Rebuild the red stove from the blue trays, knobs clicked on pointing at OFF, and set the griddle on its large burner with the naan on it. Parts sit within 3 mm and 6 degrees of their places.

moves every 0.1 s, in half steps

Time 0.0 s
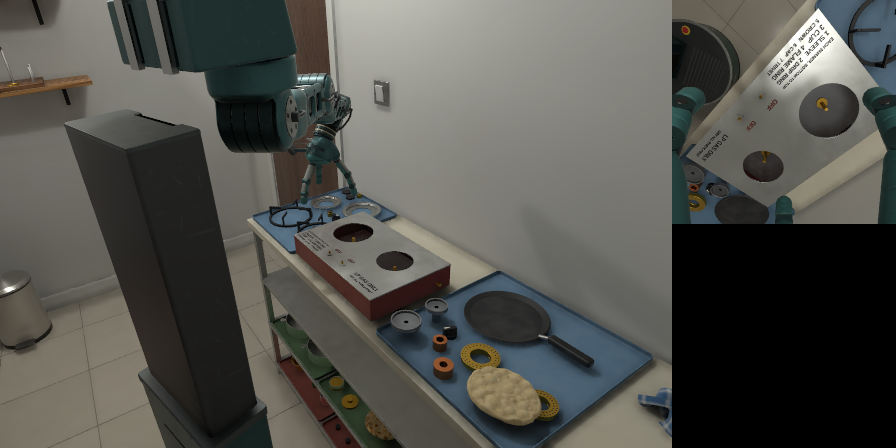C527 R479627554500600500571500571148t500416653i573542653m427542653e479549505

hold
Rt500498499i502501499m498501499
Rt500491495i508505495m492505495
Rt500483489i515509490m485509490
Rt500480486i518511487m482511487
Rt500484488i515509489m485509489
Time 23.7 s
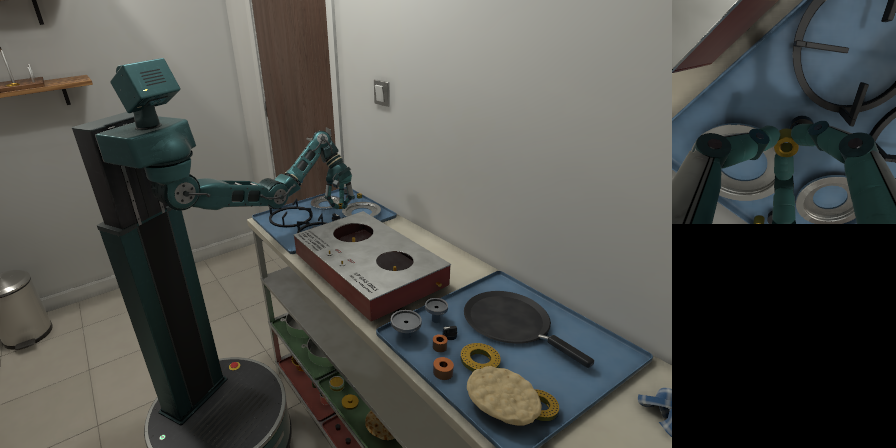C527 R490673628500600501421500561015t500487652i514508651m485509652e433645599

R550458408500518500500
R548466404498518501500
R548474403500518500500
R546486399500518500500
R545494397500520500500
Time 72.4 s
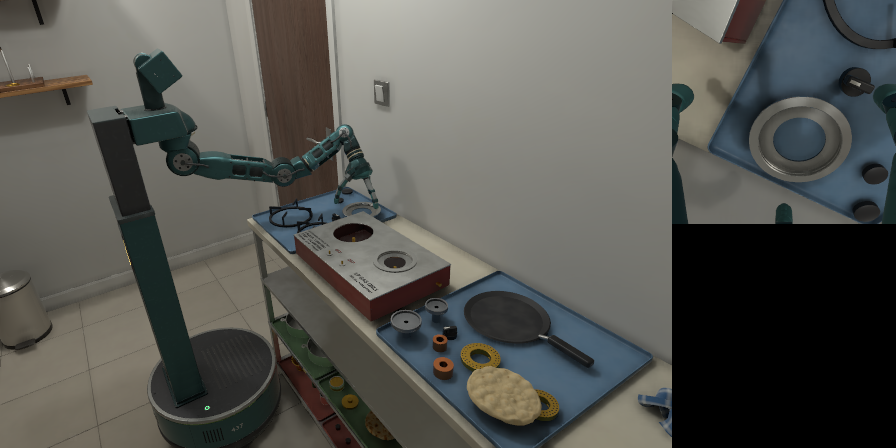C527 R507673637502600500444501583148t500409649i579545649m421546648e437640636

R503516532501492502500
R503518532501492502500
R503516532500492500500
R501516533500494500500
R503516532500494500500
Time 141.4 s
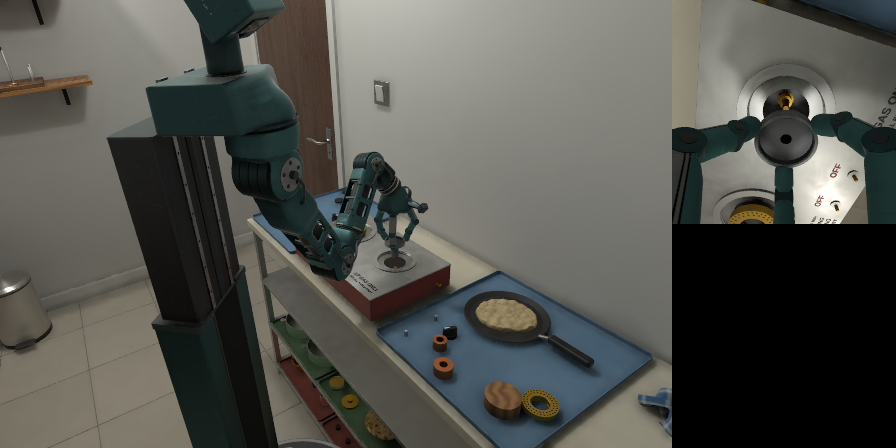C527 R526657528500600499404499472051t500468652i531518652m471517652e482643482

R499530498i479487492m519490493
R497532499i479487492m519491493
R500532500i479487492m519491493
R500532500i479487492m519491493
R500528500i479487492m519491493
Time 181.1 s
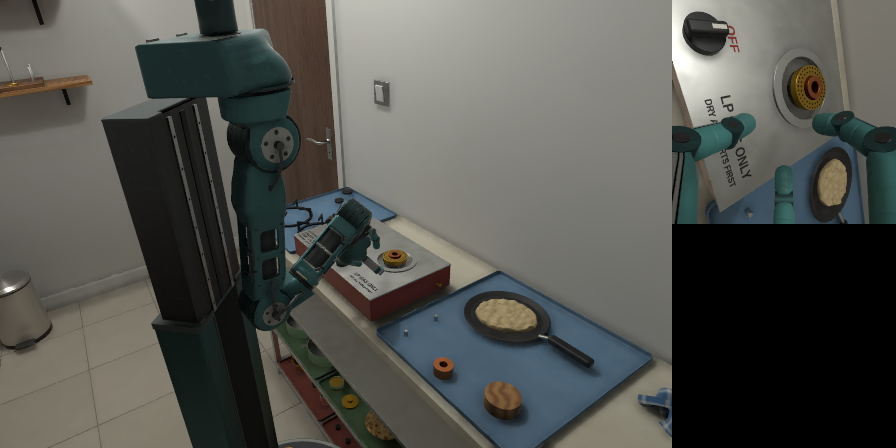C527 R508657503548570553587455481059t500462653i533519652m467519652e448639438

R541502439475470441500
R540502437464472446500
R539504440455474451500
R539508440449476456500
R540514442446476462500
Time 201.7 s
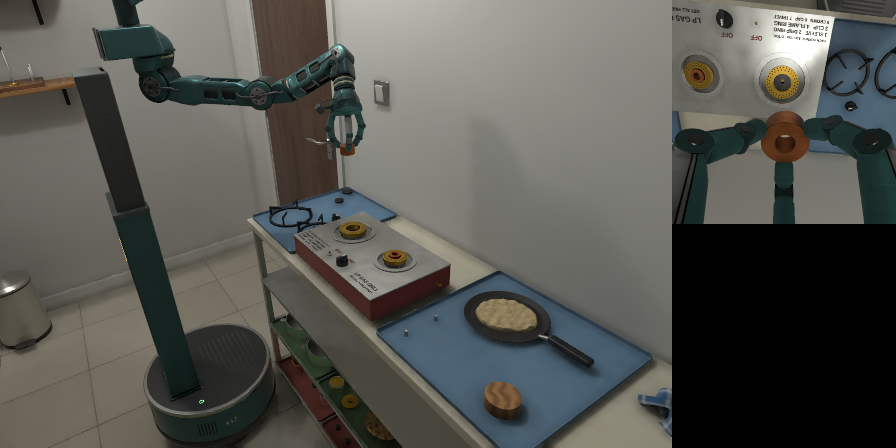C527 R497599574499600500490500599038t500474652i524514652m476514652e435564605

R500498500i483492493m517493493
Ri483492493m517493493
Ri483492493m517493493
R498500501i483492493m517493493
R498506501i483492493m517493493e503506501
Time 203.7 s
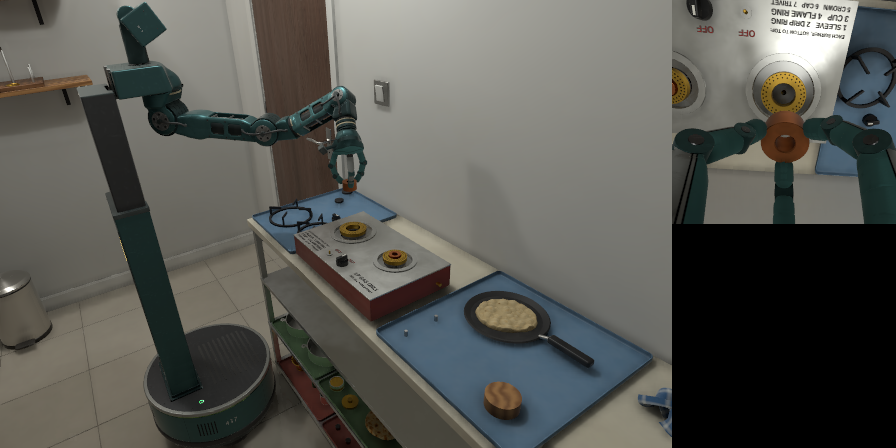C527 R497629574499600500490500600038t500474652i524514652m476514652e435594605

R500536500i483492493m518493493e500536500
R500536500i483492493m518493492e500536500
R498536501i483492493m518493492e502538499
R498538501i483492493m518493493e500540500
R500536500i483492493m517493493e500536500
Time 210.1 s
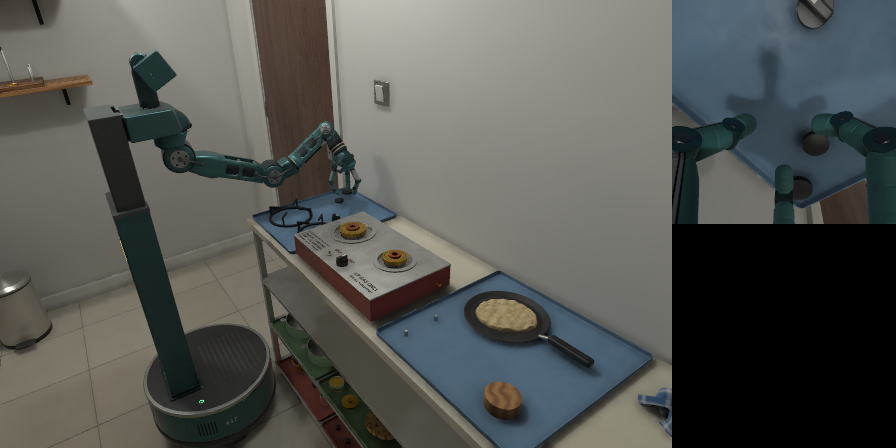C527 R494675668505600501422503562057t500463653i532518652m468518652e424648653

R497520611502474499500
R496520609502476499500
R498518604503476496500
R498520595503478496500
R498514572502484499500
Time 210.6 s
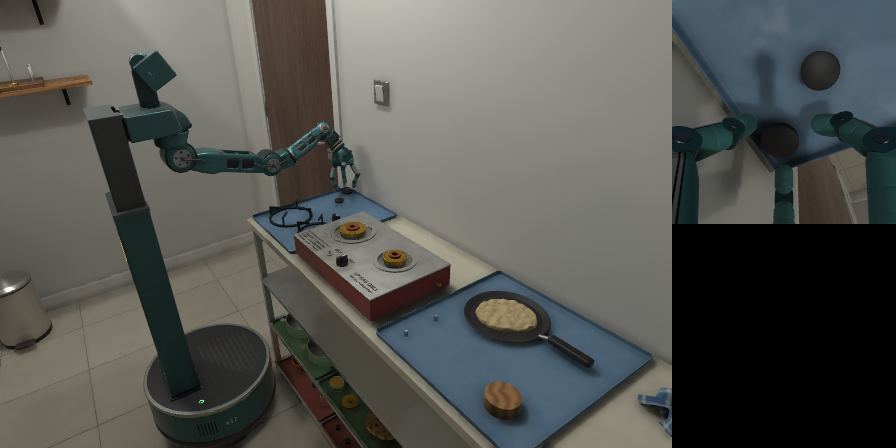C527 R493680695505600503410504544057t500463653i532518652m468518652e421641666

R499508547502490499500
R500504522
hold
hold
hold
hold
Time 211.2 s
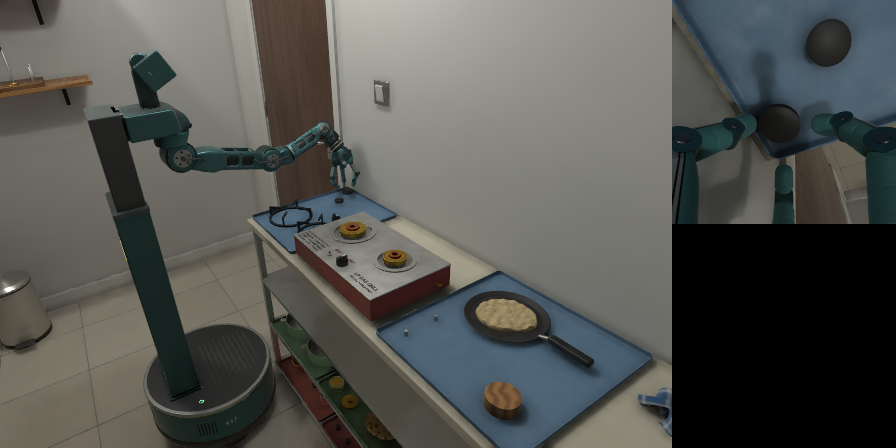C527 R493681700506600504409504541057t500463653i532518652m468518652e420638669

R502504499500504500500
R504510500500508500500
R505518502500510500500
R504526503500512500500
R503530501
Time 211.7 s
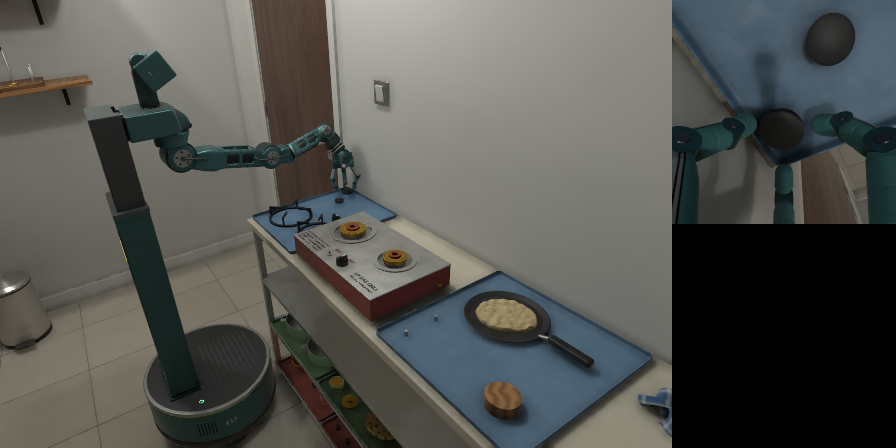C527 R494685700506600503412504548057t500463653i532518652m468518652e421634670

R500530500
R500524500
R500514500
R500506500
hold
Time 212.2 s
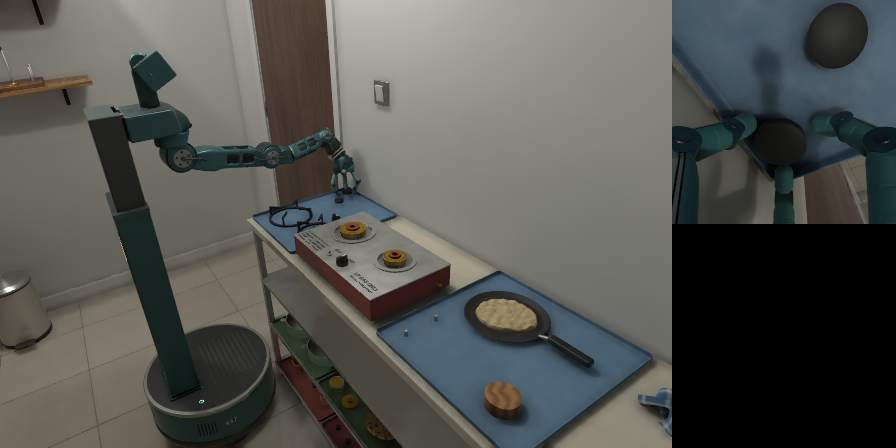C527 R494690700506600503413504549057t500463653i532518652m468518652e421635670

hold
Rt500503500i498499500m502499500
Rt500505500i496498500m504498500
Rt500505500
Rt500505500i496498500m504498500
Rt500502500i496498500m504498500
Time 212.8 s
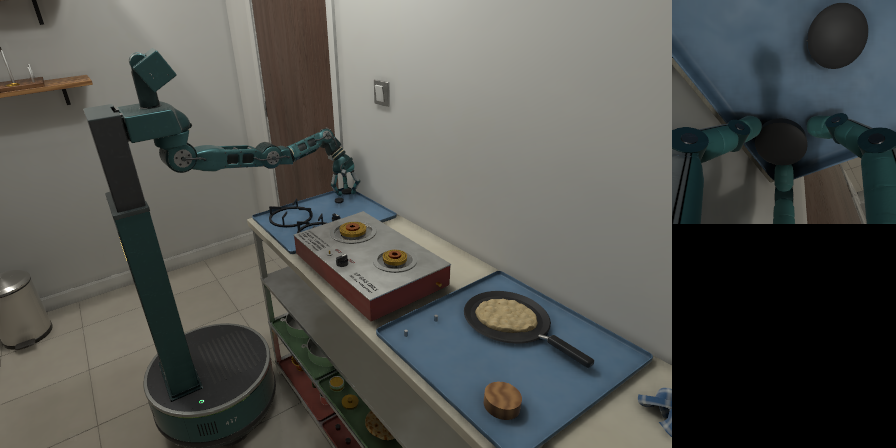C527 R494690700506600503413504548048t500468653i528516652m472516652e421635670

Rt500500499i496498500m499500500
Ri496498500
Ri496498500
Ri496498500
Ri499500500m501500500
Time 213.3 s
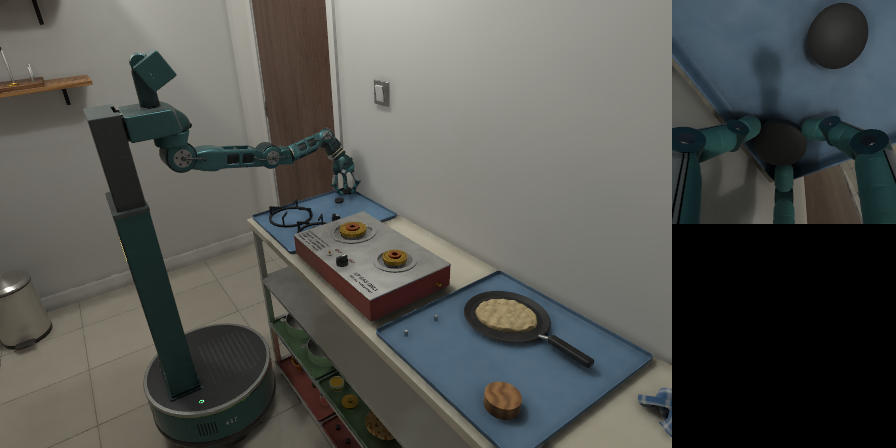C527 R494690700506600503413504548046t500467652i523513652m471517652e421635670

Rt500505499i495497498m507496498
Rt500510497i489494495m514492495
Rt500513496i485491493m517490494
hold
Rm515491494
hold
Rm515491494
Ri487492494m515491494
R502492499
R502482495500502500500
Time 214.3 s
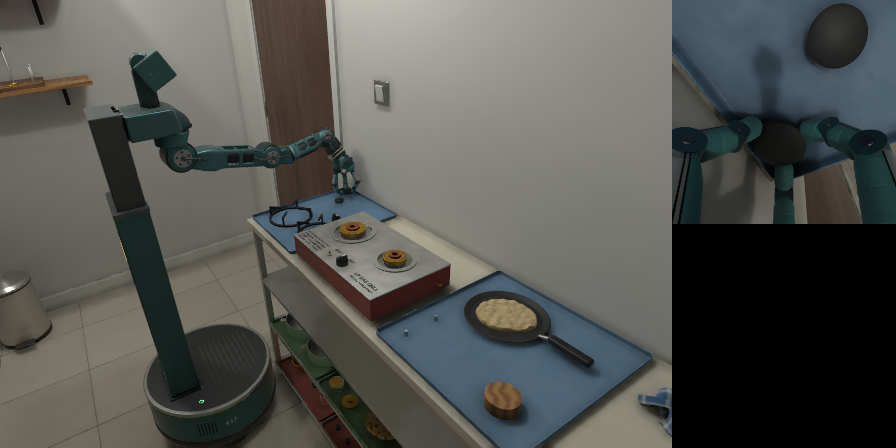C527 R495689700506600503413504549042t500469652i522512652m473516652e421635670

R499468476500504500500
R499462453500508500500
R500462424500512500500
R501464403500514500500t500512496i487491494m515490494
R500470393501516502500i487491494m515490494
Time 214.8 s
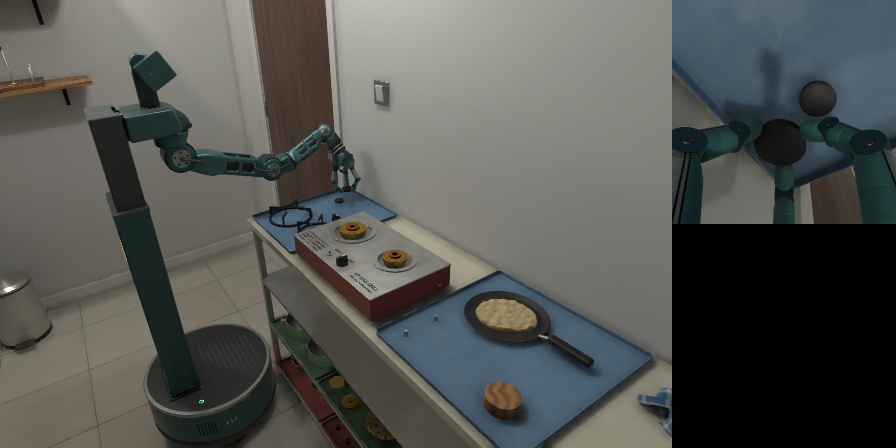C527 R495680682507600503418504557042t500469652i522512652m473516652e422644662

R499472391500518500500i487491494m514490494
R499474391498520501500i487491494m514490494
R499474391498520501500i487491494m514490494
R501472390498518501500i487491494m514490494
R501474390498518501500i487491494m514490494
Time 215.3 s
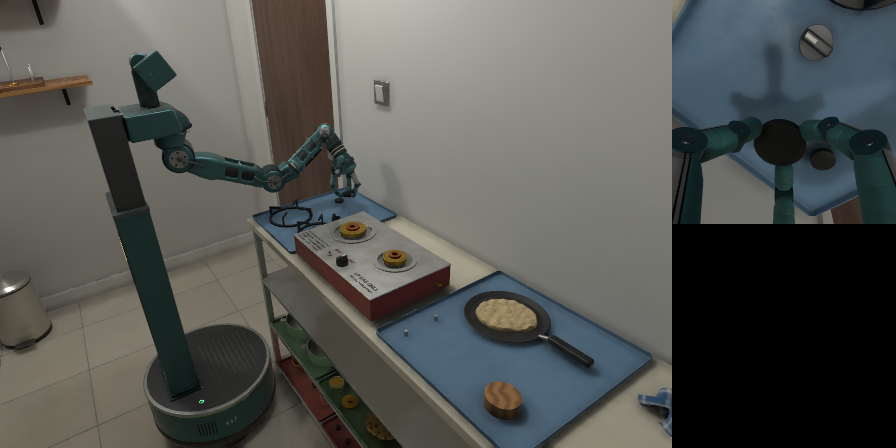C527 R495673653507600501429504570042t500469652i522512652m473516652e425651649

R502474392500520500500i488491494m514490494
R501474390500522500500i488491494m514490494
R499472391498522501500i488490494m514490494
R500472393498520501500i488490494m514489494
R502474392498520501500i488490494m514489494
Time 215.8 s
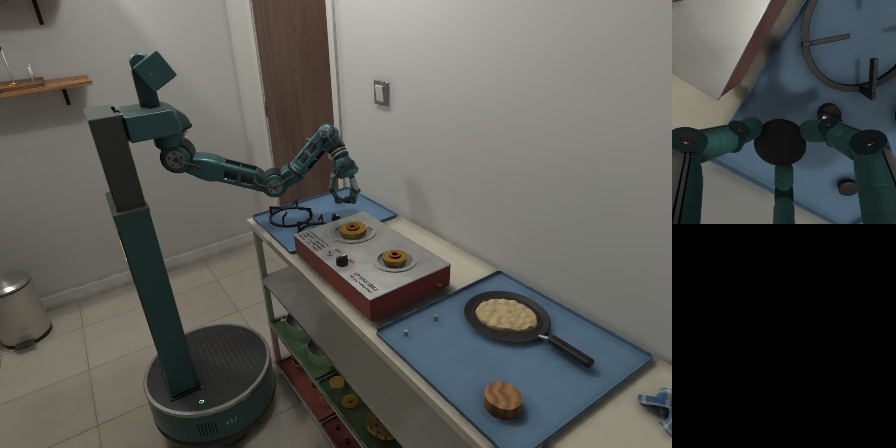C527 R495666624507600500443504582042t500469652i522512652m473516652e429649634

R501476390500520500500i488490494m514489494
R499474391500520500500i488490494m514489494
R499474391498520501500i488490494m514489494
R501476390498520501500i488490494m514489494
R501480390499520498500i488490494m514489494
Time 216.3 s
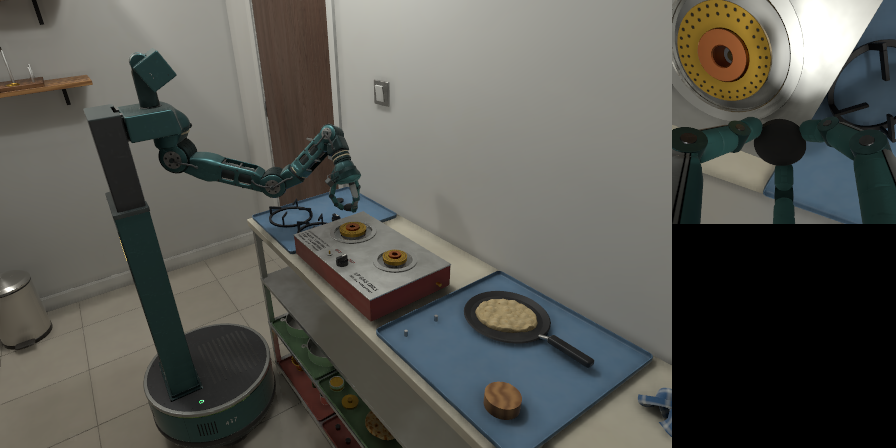C527 R496660595506600499460504591042t500469652i522512652m473516652e432643618

R499488395499520498500i488490494m514489494
R499498404498518501500i488490494m514489494
R500504428498512501500i488490494m514489494
R501506453499508498500i488490494m514489494
R500504478i488490494m514489494
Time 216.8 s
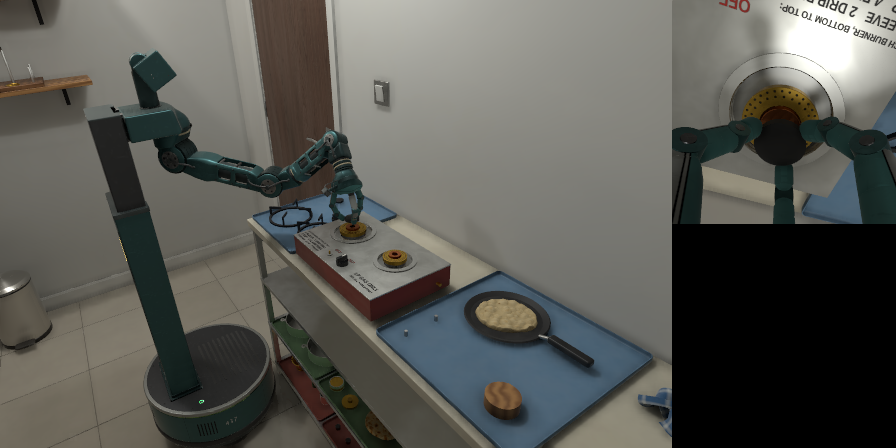C527 R496660575506600498471504596042t500469652i522512652m473516652e432637606

Ri488490494m514489494
Ri488489494m514488494
Ri489489494m513488494
Ri489489494m513488494
R500500500i489489494m513488494
Ri489489494m513488494
R501502502i489489494m513488494
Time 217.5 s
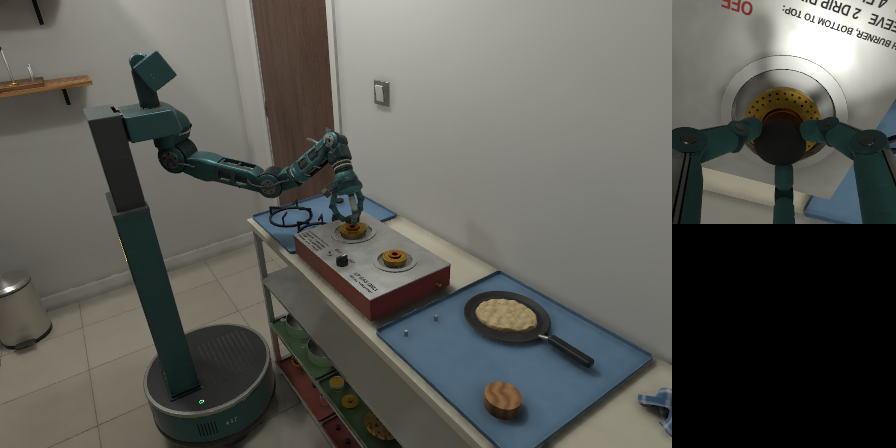C527 R496660575506600497471504596042t500469652i522512652m473516652e432638605

R501506502i489489494m513488494
R500508500i489489494m513488494
R500510500i489489494m513488494
R500512500i489489494m513488494
R500514500i489489494m513488494
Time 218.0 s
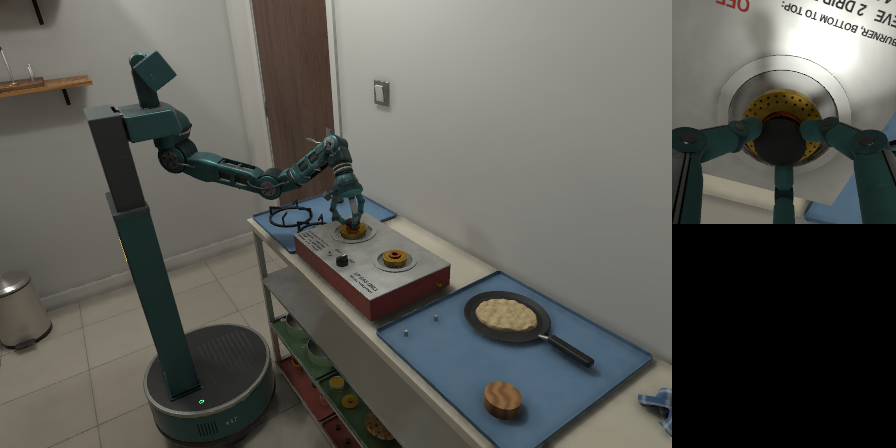C527 R496663575506600497471504596042t500469652i522512652m473516652e432639606

R500512500t500513495i489489494m513488494
R500508500i489489494m513488494
Ri489489494m513488494
Ri489489494m513488494
Ri489489494m513488494
Ri489489494m513488494
R500500500t500510497i492492496m510491496
Rt500503499i497497499m503497499
Rt500499500i501500500m499500500
Rt500499500
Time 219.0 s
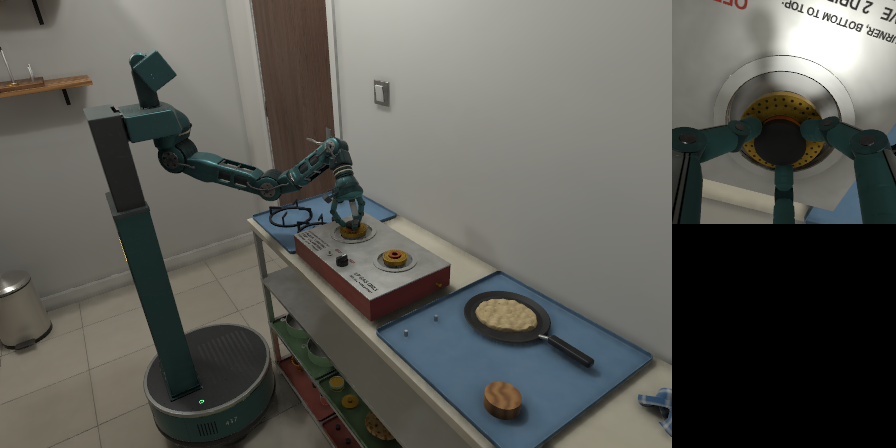C527 R496665575506600497471504596044t500468652i523513652m472516652e431640606

Rt500498500i501501500m499501500
Rt500498500i502501500m498501500
Rt500496500i503502500m497502500
Rt500498500i504503500
Ri506504500m499501500
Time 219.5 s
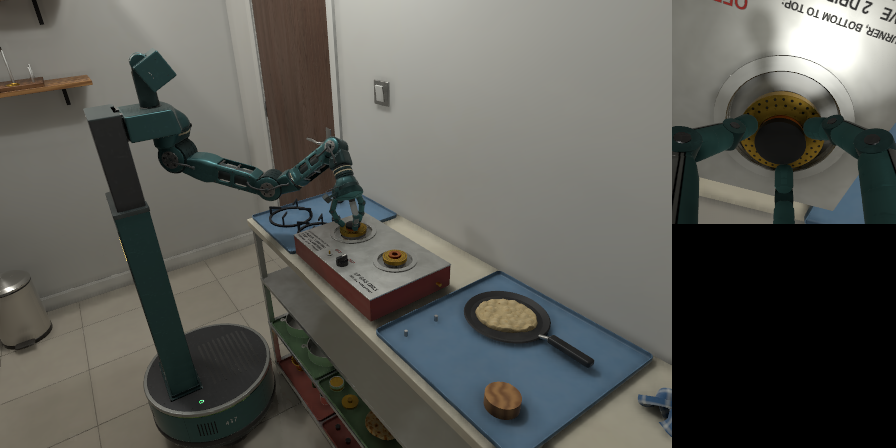C527 R496665575506600497471504596052t500464652i526515652m468518652e431640606

hold
Rt500499500i504502500
hold
hold
hold
R498492501
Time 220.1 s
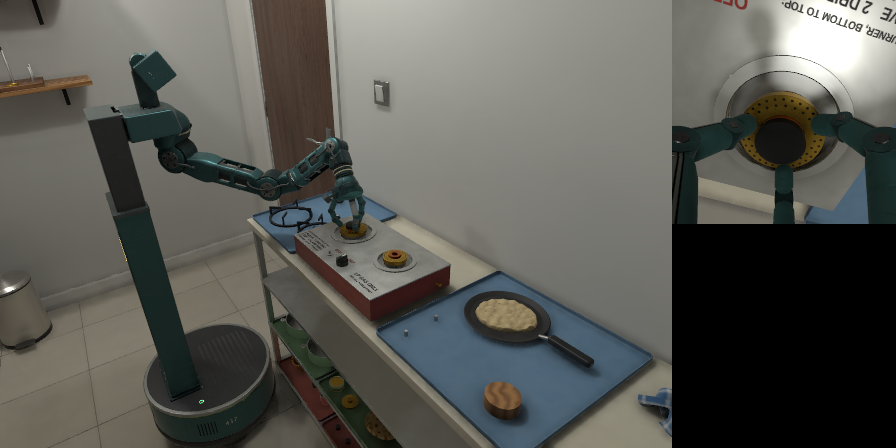C527 R496665575506600497471504596057t500463652i532518652m468518652e431640606

R498484505
R499474521500496500500
R497470539501492502500t500502500i498499500m502499500
R495474565501488502500t500501500m503498499
R492484587501484502500t500506499i492495498m508495498
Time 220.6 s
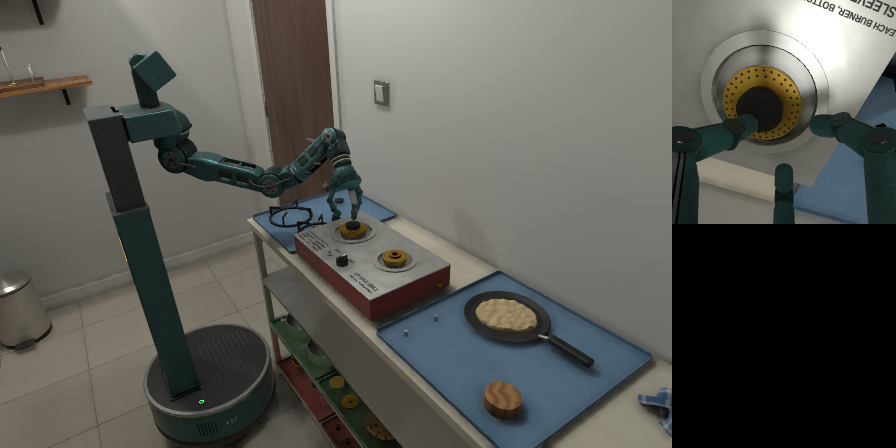C527 R495659585506600498465504594053t500464652i530517652m470517652e432639610

R492502600501480502500t500500501i499500500m501500500
R491514603501480502500t500505499i494496498m506497498
R490522601501480502500t500499501i503502501m497502501
R490524601501478502500
R491526603500478504500
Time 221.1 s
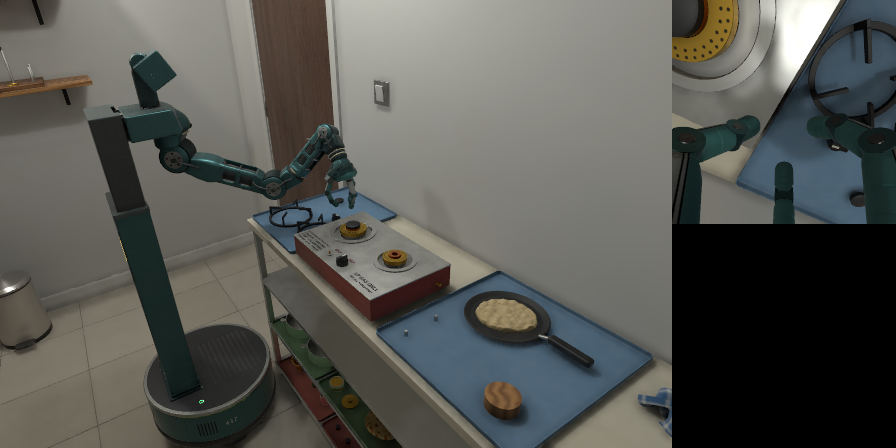C527 R493663612505600499448503585050t500466653i529517652m471517652e431648624

R493526602500478504500
R493526602501478502500
R490526601501478502500
R490526601501478502500
R492524600501478502500
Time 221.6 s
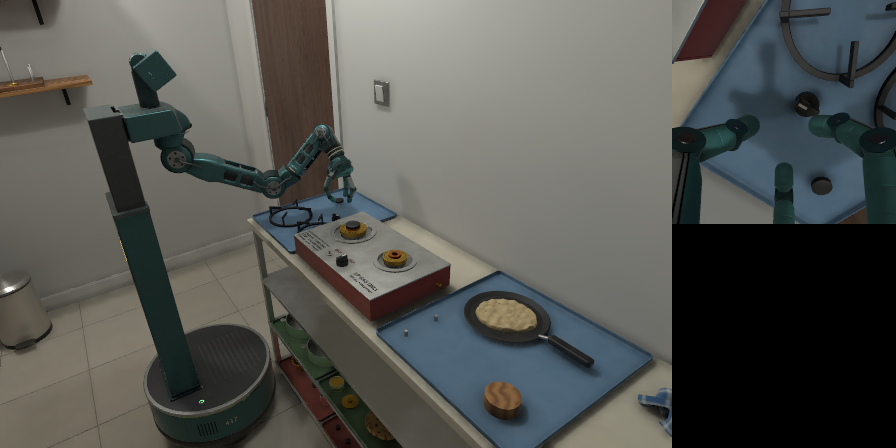C527 R490670639502600500431502573051t500466653i530517652m470517652e426653639

R492526600501478502500
R490526601501478502500
R491526603501478502500
R492524600501478502500
R492522596501480502500
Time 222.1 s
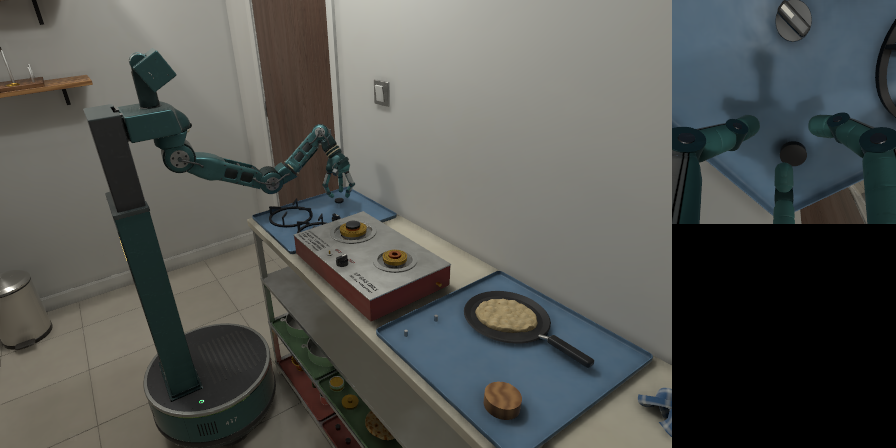C527 R488677666500600500418500557051t500466653i530517652m470517652e422654652

R492522587501482502500
R495516567500486500500
R496510542500492500500
R498504519
hold
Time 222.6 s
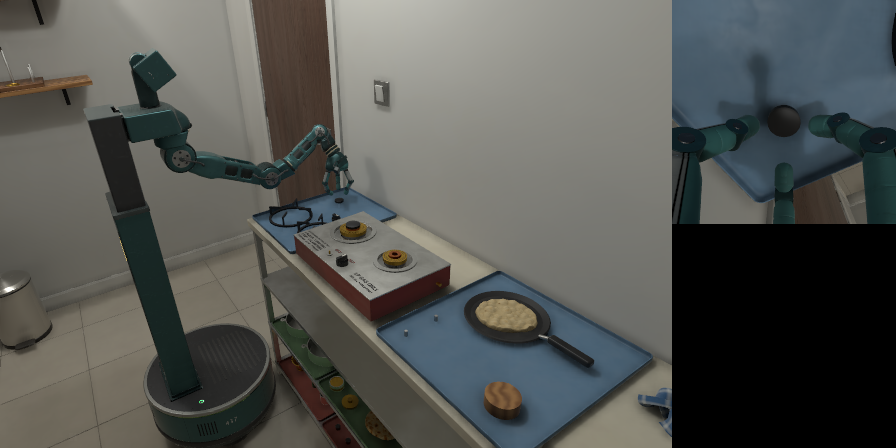C527 R486680679500600500414500550051t500466653i530517652m470517652e419652660

hold
hold
hold
R500506500
R500514500500498500500
R500524500
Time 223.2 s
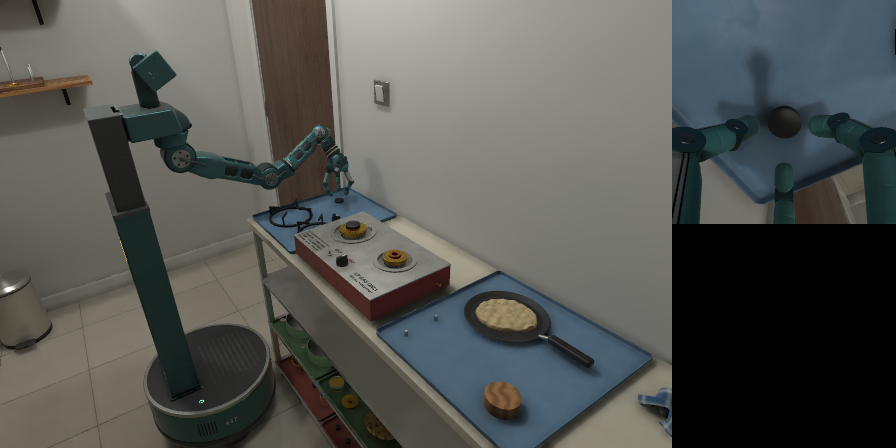C527 R486681679500600500413500550051t500466653i530517652m470517652e419653659

R499530498
R499534498
R500532500
R500524500
R500514500
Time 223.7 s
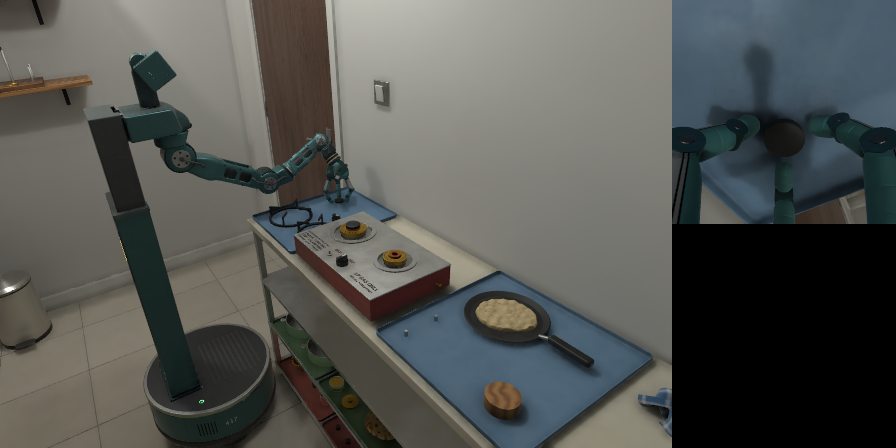C527 R486689678500600500413500550051t500466653i530517652m470517652e417656658

R500506500
hold
hold
Rt500503500i498499500m502499500
Rt500506500i496498500m504498500
hold
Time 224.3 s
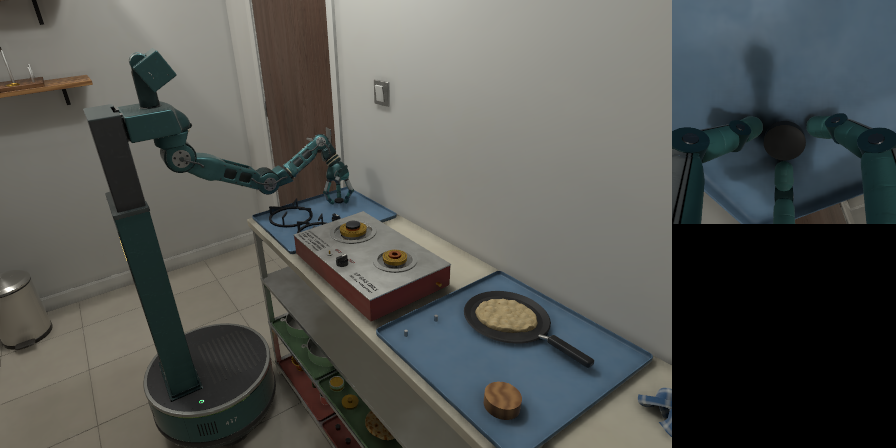C527 R486690678500600500413500550045t500470653i527516652m473516652e417657658

Rt500506500i496498500m504498500
Rt500505500i496498500m504498500
Rt500505500i496498500m504498500
Rt500501499i496498500m504498500
Ri501500500m504498500
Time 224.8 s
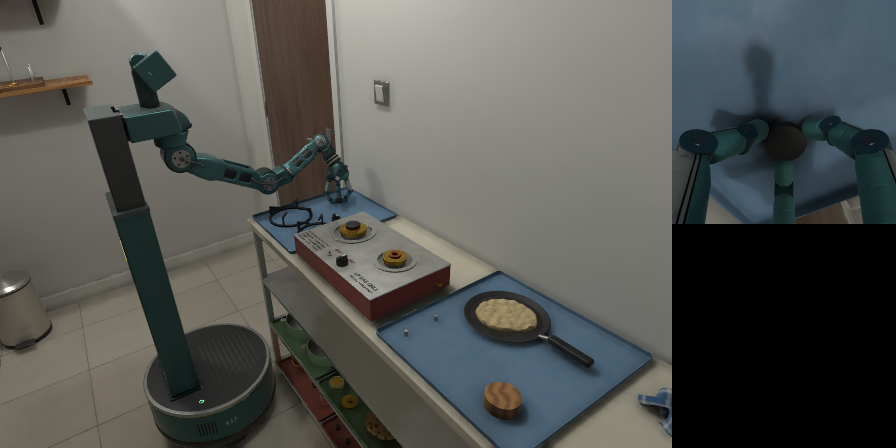C527 R486690678500600500413500550036t500475653i524514653m477513652e417657658

Rt500504499i497498499m502499499
Rt500510497i491495496m508496496
Rt500512496i487492494m510494495
hold
Rt500510496i488493495
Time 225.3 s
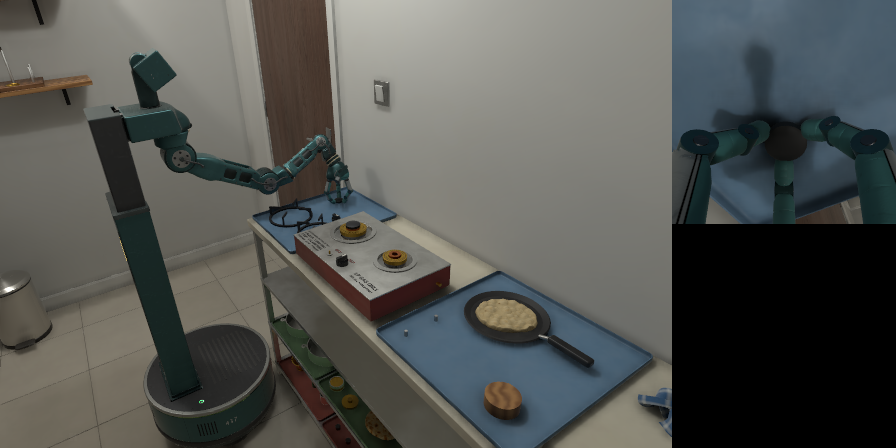C527 R486690678500600500413500550033t500477652i523513652m479512652e417657658

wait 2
R500494500
R498484501
R496466506500496500500
R492450515500490500500
R487434529500484500500i488492495m511494495
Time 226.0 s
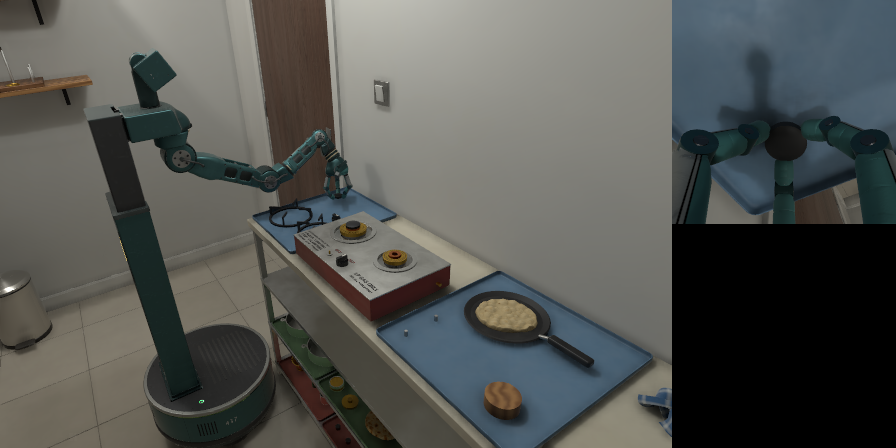C527 R486684680500600500412500547033t500477652i523513652m479512652e418654660

R483426538500478500500t500511496i486491494m512493495
R479420544500474500500t500513495i485490493m514492494
R478420545500474500500i484490492m514492493
R477424543500474500500
R479432539500476500500
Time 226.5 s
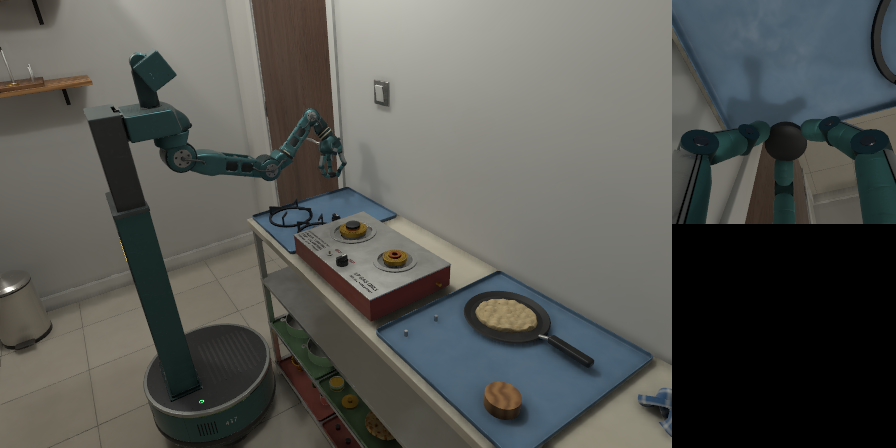C527 R480663691500600500403500526032t500477652i523513652m479512651e419645667

R487450529500484500500
R491468518501490502500
R496486509
R499494503
hold
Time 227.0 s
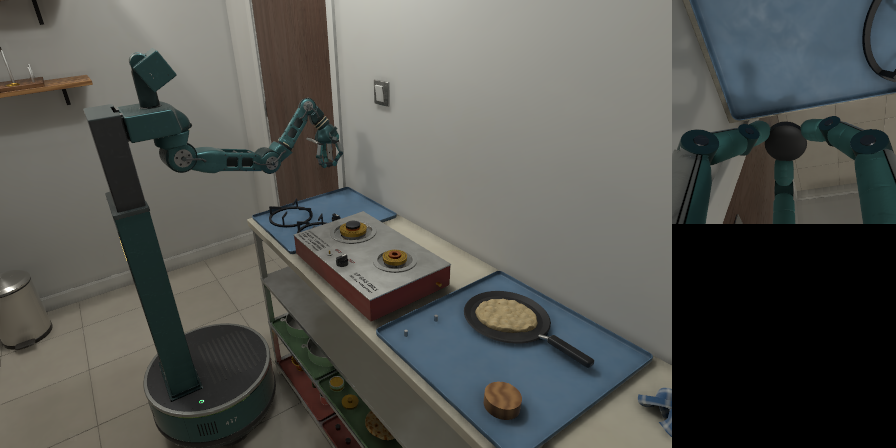C527 R478656695500600500402500517032t500477652i523513652m479512651e419640670

Ri484490493m514492494
B499500501
Ri484489493 B493500510
Ri484489492 B482500526
R496496500i484489492 B469499544
R489494501501498497500i484489492 B458498558
